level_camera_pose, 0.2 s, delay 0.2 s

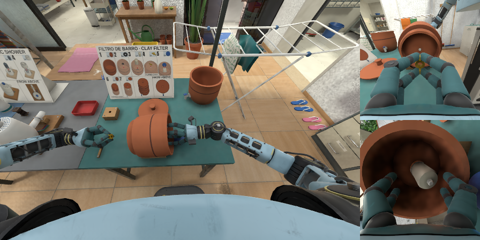R -55 494 245, -99 13 -4, 13 99 1, 89, tips 19 -53 131, 19 53 131, -19 52 131, -19 -53 131. L -317 484 233, 100 0 5, 5 10 -99, 0, tips 18 6 130, 19 -7 130, -19 -6 131, -19 7 131. Base. Camera 590, 0 83 55, 100 0 0
R486624311401513496513599501089t500500500i500500500m500500500r500500500 L421621308600500505505510401000t500500500i500500500m500500500r500500500 B500500500

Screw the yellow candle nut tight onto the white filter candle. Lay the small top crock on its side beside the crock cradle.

R479624311401513496513599501090 Lt500479488i500537469m500539467r500462469
